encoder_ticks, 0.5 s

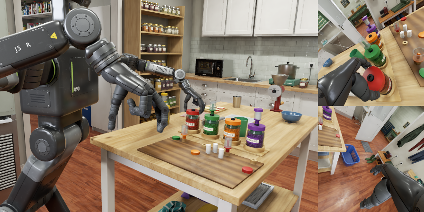R joints 70 81 -48 115 86 -76 18, 414 -363 317, 0 0 -100, 97 26 0, 91, tips 15 -6 124, 24 100 125, 6 100 125, -10 41 66, -21 39 60. L joints 79 87 -93 74 115 -45 -32, 425 596 134, -2 -5 -100, -99 15 1, 73, tips 14 -5 124, 23 -92 125, 5 -93 125, -10 -43 56, -22 -41 51. Torso joints 385. Base. Camera 596 -880 480, -24 95 -21, 97 25 3
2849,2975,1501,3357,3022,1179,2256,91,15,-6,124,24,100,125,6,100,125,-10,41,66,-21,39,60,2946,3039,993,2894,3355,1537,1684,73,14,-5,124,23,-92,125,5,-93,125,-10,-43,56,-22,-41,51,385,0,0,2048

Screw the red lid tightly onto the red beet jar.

2850,2974,1501,3357,3022,1178,2256,91,15,-6,125,24,100,125,6,100,125,-10,41,66,-21,39,60,2916,2822,1063,2460,3551,1091,937,58,17,-37,120,23,-75,126,6,-76,123,-10,-44,55,-21,-41,52,385,0,0,2048
